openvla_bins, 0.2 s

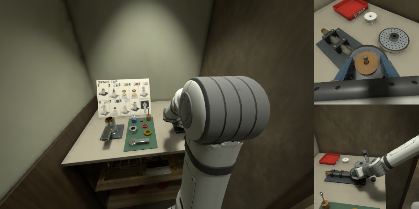R 172 106 725, 48 25 84, 79 30 -54, 59. Base. Camera 1369, 0 -87 -49

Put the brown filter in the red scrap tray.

128 127 128 128 128 128 107 128 128 128
